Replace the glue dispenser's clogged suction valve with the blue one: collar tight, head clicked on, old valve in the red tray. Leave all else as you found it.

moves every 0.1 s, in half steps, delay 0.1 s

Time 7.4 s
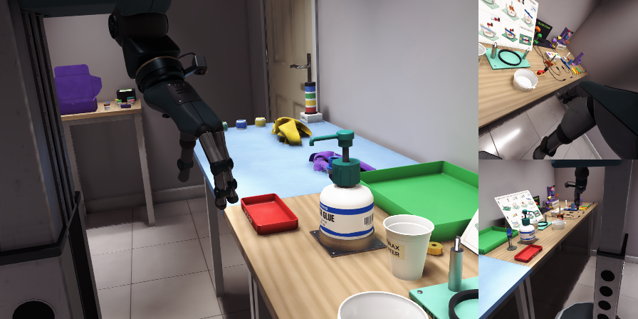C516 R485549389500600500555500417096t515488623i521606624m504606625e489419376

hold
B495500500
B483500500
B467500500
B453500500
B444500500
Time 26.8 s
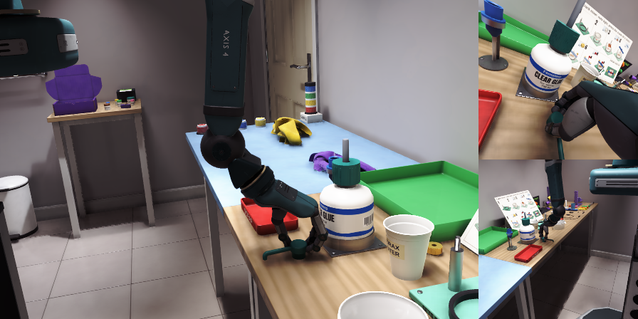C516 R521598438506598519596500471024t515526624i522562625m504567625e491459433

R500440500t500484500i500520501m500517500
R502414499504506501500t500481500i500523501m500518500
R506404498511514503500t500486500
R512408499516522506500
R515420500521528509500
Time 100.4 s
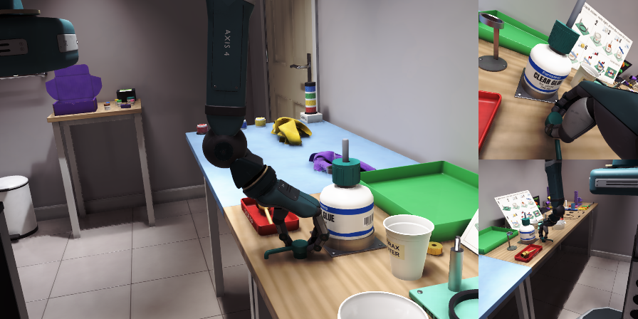C516 R522598438506598519596500471024t515525624i521563625m504565625e491459433

hold
R500478500
R500452500
R500424500
R500410500
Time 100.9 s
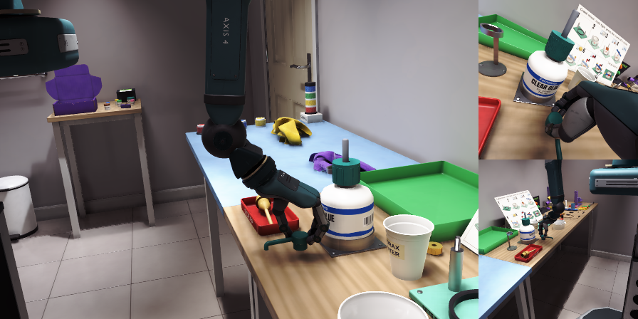C516 R522592438506598519596500471024t515525624i521562625m504565625e491454433

R500396500
R500390500t502517496i499488496
R498386501
R500386500
R502386501
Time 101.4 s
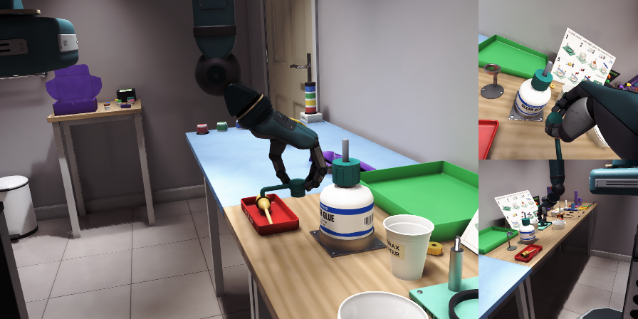C516 R522564438506598519596500471024t515525624i521562625m504565625e483429433

R510390506
R532404518500496500500
R558422532500492500500
R582454544501490502500
R594482549501490502500
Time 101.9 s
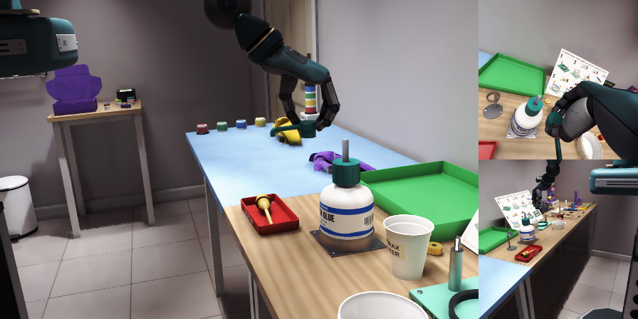C516 R530540442506598519597500474024t515525624i521562625m504565625e469407435

R582500542500492500500
R563502533499494498500
R536502519499496498500
R518500512
R507500504
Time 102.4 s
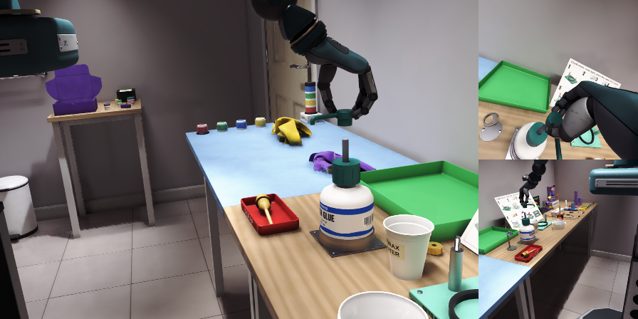C516 R546540450504598520598500480024t515525624i521562625m504565625e472411439

R502500501500500500500
hold
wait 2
R499510502t503526491i500482493m501492497
R497522503t504533487i499477490m501489496
R499528502t504534487
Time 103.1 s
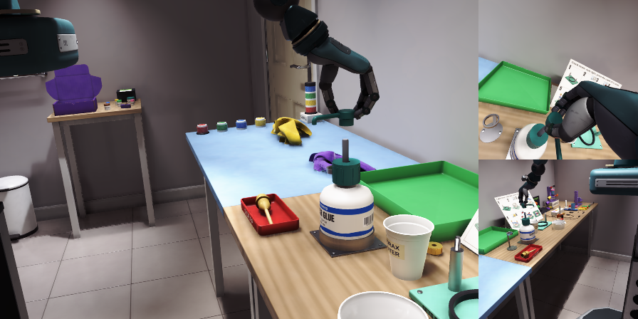C516 R546540451504598520598500480023t515526624i521562625m504565625e473412440

R498524501500500500500i499476490m500488496
R500518500
R500514500t504534486
R500512500t504534486i496480491m501488495
R500512500t504527490i495487494m501489495
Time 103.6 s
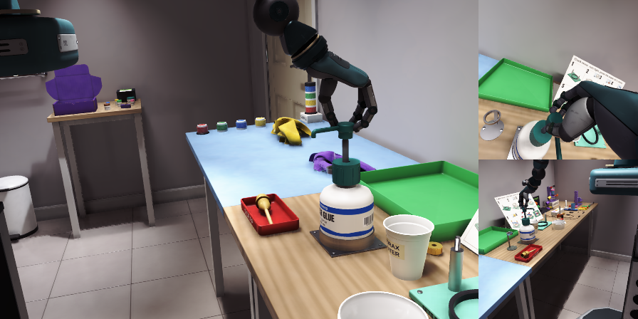C516 R546546451504598520598500480019t514527624i526557624m503565625e476416440

R500512500t504522493i495490496
R499516498t505524492i495488495
R499520498t505527490i496484493m502487495
R499524498t505531488i497481491m502486494
R498524499t504532487i498479491
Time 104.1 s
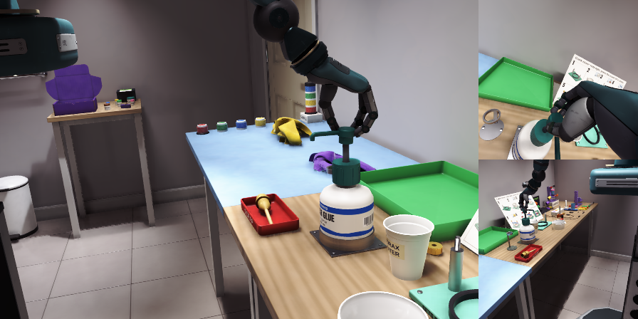C516 R546548451504598520598500480020t515528624i522559625m503565625e477418440

R498528499m502488496
R498532499
R498536501
R498534501
Ri493483492m500488496
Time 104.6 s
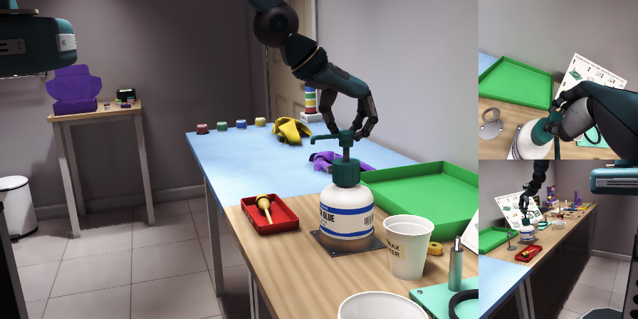C516 R546550451505598520598499480018t518528624i527556624m504565624e479420440

hold
hold
hold
R498520499
R498512499
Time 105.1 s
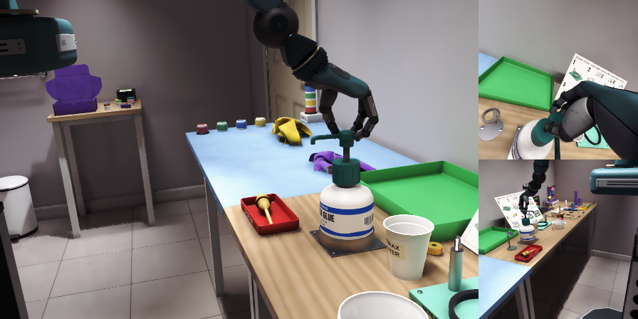C516 R546550451505598520598499480018t517528624i525557624m503564624e479420440

R498500499
R498490499
R498490501
Rt503526491i495486494m501489496
hold
